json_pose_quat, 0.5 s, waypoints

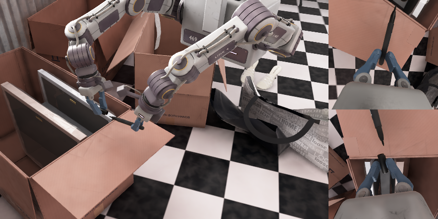R 511 -138 518, -5 25 -97, 98 20 0, 13. L 490 1 518, 10 -40 -91, -97 -24 -1, 10. Camera 977 451 1106, -63 -46 -63, -61 79 4
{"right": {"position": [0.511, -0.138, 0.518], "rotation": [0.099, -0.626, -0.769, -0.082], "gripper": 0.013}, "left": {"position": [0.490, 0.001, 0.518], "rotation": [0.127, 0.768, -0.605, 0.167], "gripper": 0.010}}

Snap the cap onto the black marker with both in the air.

{"right": {"position": [0.510, -0.131, 0.519], "rotation": [0.100, -0.627, -0.768, -0.082], "gripper": 0.000}, "left": {"position": [0.483, 0.003, 0.519], "rotation": [0.132, 0.759, -0.617, 0.164], "gripper": 0.000}}
